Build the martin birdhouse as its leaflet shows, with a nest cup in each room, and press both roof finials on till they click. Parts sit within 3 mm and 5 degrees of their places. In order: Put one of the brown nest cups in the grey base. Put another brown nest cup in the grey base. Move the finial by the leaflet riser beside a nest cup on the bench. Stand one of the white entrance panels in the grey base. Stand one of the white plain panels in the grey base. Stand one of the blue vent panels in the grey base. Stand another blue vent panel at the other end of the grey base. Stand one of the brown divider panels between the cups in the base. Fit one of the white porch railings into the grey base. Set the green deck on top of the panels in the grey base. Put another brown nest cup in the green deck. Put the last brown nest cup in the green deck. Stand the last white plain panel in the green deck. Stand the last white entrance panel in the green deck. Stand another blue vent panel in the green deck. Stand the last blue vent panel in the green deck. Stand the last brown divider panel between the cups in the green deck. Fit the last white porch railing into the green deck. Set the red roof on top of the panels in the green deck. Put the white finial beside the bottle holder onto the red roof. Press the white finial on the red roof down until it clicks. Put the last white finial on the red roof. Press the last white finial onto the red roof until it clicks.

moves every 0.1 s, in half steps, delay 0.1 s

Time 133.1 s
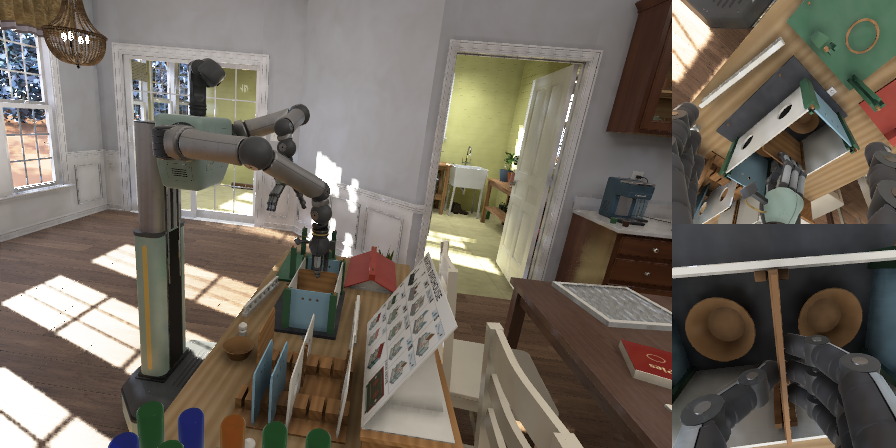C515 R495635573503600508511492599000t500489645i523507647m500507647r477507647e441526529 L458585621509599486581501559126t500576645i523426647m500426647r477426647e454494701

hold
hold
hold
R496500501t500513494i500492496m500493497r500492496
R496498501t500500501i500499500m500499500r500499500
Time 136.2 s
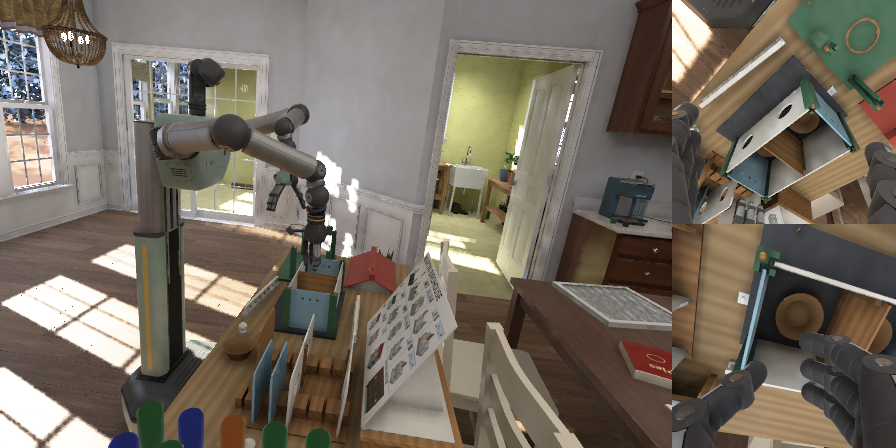C515 R490613543502600506474495596026t500477645i523521647m500521646r477521646e427511510 L458585621509599486581501559126t500576645i523426647m500426647r477426647e454494701

hold
hold
B500500501
B500499508
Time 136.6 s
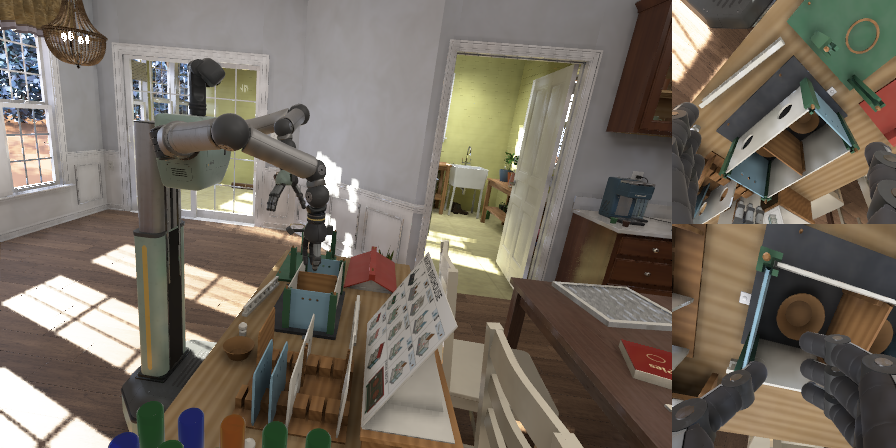C515 R491613543502600506474495596026t500477645i523521647m500521646r477521646e428511510 L458585621509599486581501559126t500576645i523426647m500426647r477426647e454494701

B499497520
B499494535
B498492548
R496498501 B498490558
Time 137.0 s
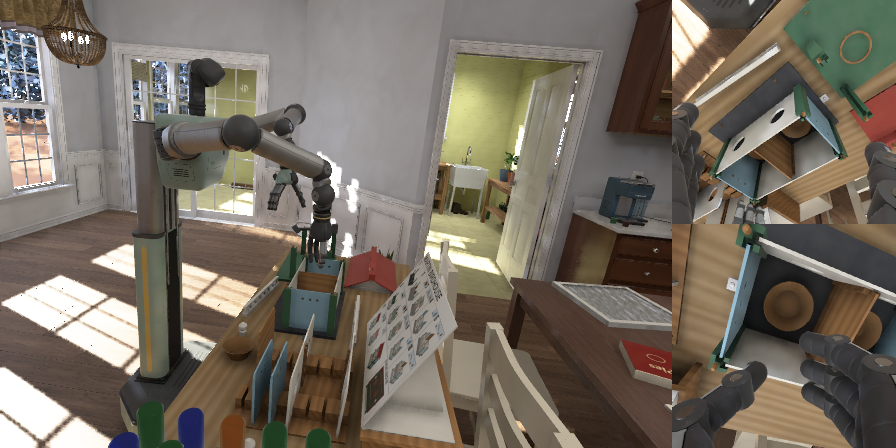C515 R497613555501600506465495594026t500477645i523521647m500521646r477521646e438511516 L458585629510599487575501566126t500576645i523426647m500426647r477426647e446494708

B498489566
B498488571
B498489572
B498489570
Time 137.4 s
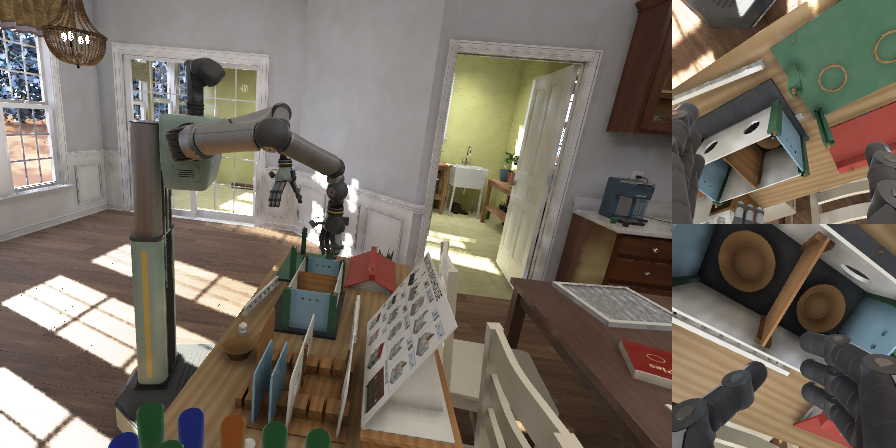C515 R508613582500600506446495584026t500477645i523521647m500521646r477521646e458511531 L454585646512599489559501580126t500576645i523426647m500426647r477426647e425494721

B498489565
B498491558
B499493547
B499494534
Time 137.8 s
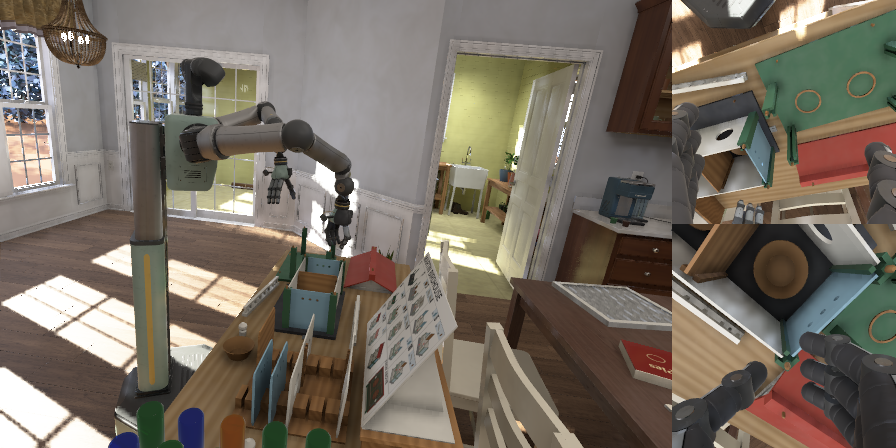C515 R512613606499600506432495573026t500477645i523521647m500521646r477521646e472511547 L447585660514599491544501590126t500576645i523426647m500426647r477426647e407494729

B499496520
hold
hold
hold
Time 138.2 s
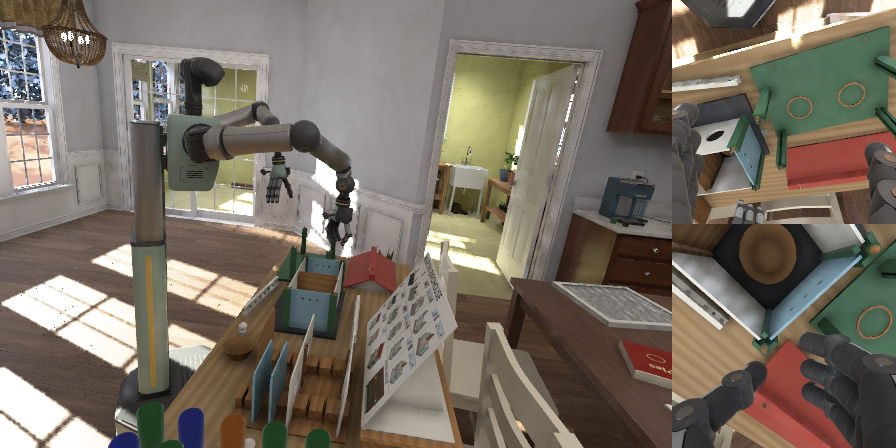C515 R512613610499600506430495571026t500477645i523521647m500521646r477521646e474511551 L446585662515599492541501591126t500576645i523426647m500426647r477426647e403494730

hold
R506504476500494500500
R517512449499488498500
R529522421499480498500e495522463
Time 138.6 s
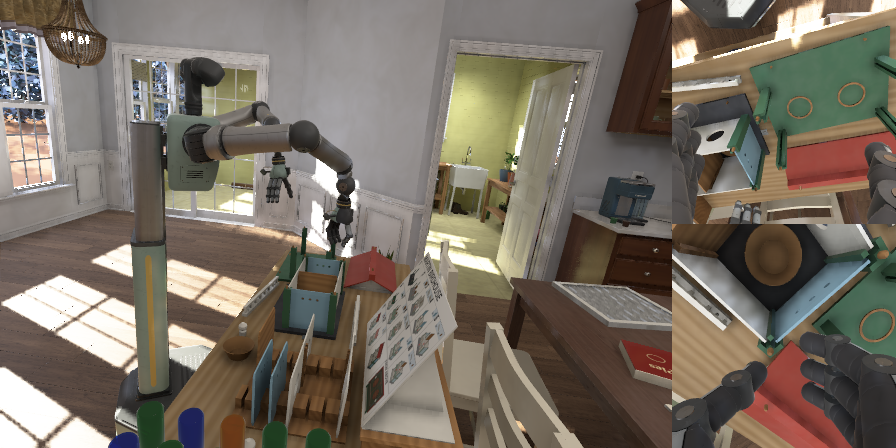C515 R514614605499600505427496568026t500477645i523521647m500521646r477521646e473511548 L446585662514599492541501591126t500576645i523426647m500426647r477426647e403494730

R536528406497472499500e495528463
R537534399497466497500e494536460
R536538400497462497500e494534466
R535544404497462497500e495536476
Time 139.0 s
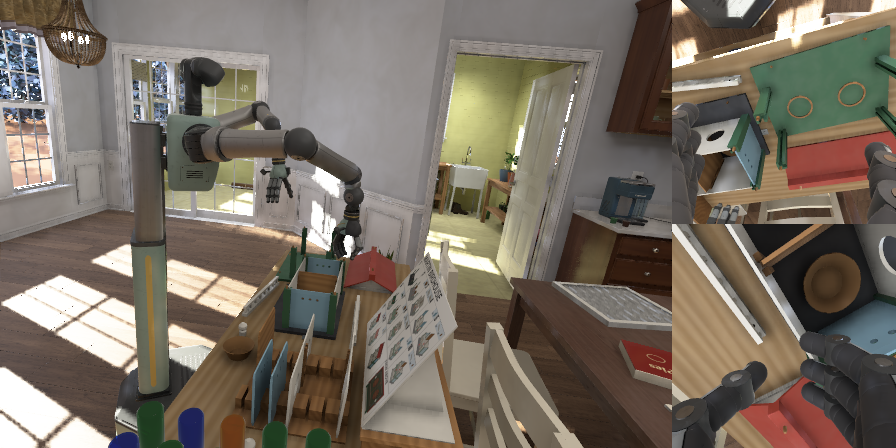C515 R523622584499600504413497548026t500477645i523521647m500521646r477521646e472518538 L446585662514599492541501591126t500576645i523426647m500426647r477426647e403494730

R534548407495462498500e499536485
R532556412495464498500e502546493
R530564419497464499500
R523574434497470499500
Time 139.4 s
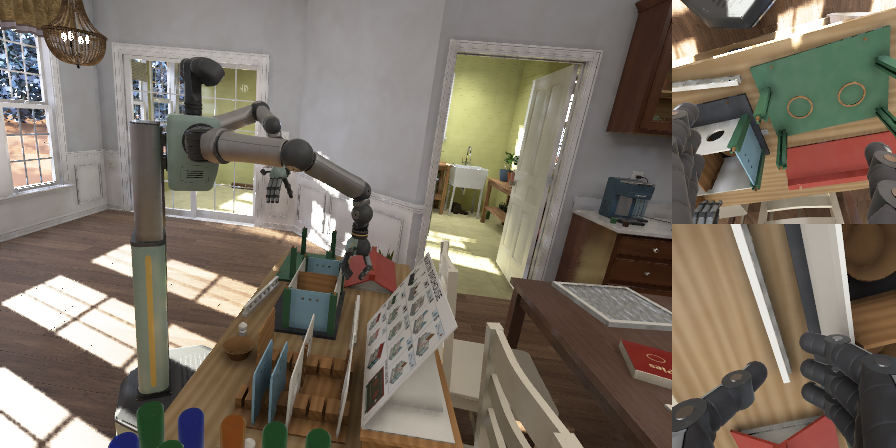C515 R530635564499600502403499523026t500477645i523521647m500521646r477521646e471527536 L446585662514599492541501591126t500576645i523426647m500426647r477426647e403494730

R515576454497476497500e506558521
R505564479499484498500
R499546492499492498500
R498520501
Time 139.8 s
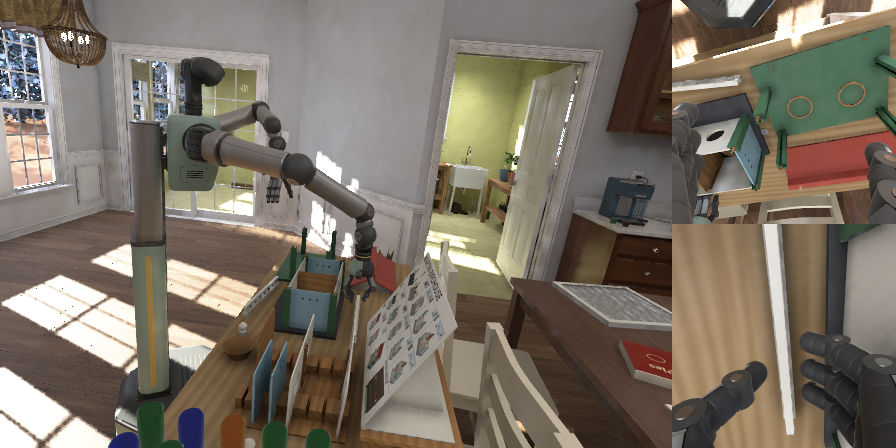C515 R533649558499600501401499510026t500477645i523521647m500521646r477521646e472537539 L446585662514599492541501591126t500576645i523426647m500426647r477426647e403494730

R496504501
hold
hold
hold
hold
